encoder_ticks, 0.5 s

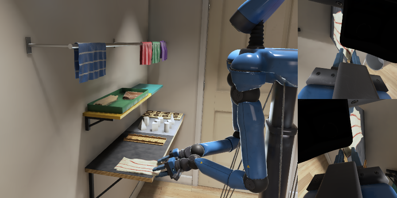R joints -40 -17 108 -50 -44 -29, 470 -45 772, 90 5 -44, 44 -1 90, 26. L joints -35 -19 109 -45 -38 -36, 471 63 772, 90 -9 -43, -43 1 -90, 26. Torso joints 597. Base. Camera 201 1339 1468, 24 -95 -22, -97 -25 2
1591,1855,3274,1475,1542,1716,26,1651,1829,3292,1531,1613,1642,26,597,0,0,2048

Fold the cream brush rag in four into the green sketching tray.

1594,1856,3278,1480,1541,1709,16,1654,1832,3293,1537,1612,1635,0,597,0,0,2048
